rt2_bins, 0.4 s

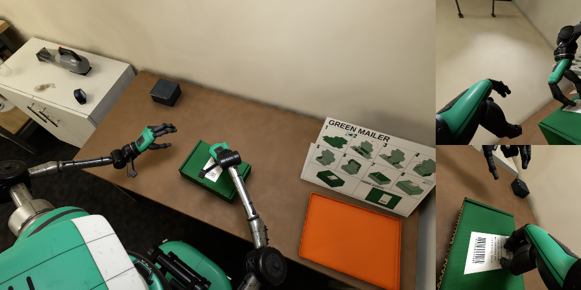R 564 71 95, 7 -5 -100, 45 89 -2, 20, tips 15 29 125, 21 63 125, 4 65 125, -12 65 122, -28 67 110. L 520 275 178, 76 -43 -50, -48 15 -86, 73, tips 15 -2 125, 24 -90 126, 7 -90 126, -10 -41 66, -21 -39 59. Base. Camera 240 -224 1027, 36 32 -87, 56 -83 -7

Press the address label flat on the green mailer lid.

0 128 112 170 147 130 109 154 128 120 128 129 136 127 128 137 128 128 137 128 128 137 128 128 128 128 128 128 128 62 128 128 128 128 128 128 128 128 128 128 128 128 128 128 128 128 128 128
